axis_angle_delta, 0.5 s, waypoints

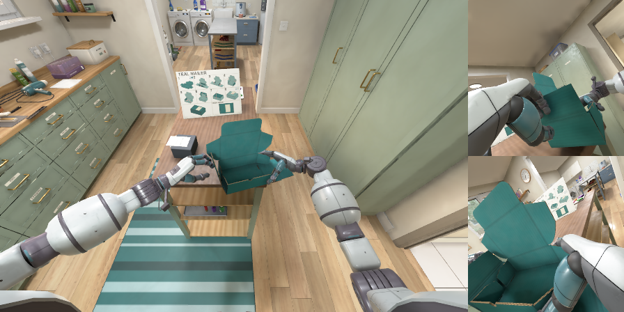R 634 -131 893, -27 88 -39, 96 29 -1, 119, tips 23 -29 142, 29 147 142, 6 146 144. L 569 116 962, 41 -69 -59, -51 37 -78, 28, tips 21 -33 153, 30 -82 155, 6 -82 155. Base. Head 0 47. Camera 109 0 1546, 68 0 -73, 0 -100 0

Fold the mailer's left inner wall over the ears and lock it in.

right position: 0.0 0.0 -0.1; rotation: -0.28 0.65 -0.71 0.1; thumb: 0.2 0.0 0.0; index: 0.0 -0.1 0.1; middle: 0.0 0.0 0.0
left position: 2.2 -2.2 2.0; rotation: 0.70 -0.53 -0.48 20.6; gripper: 2.9; thumb: 0.0 0.0 0.0; index: -0.1 -0.1 0.0
base: 0.0 0.0 0.0
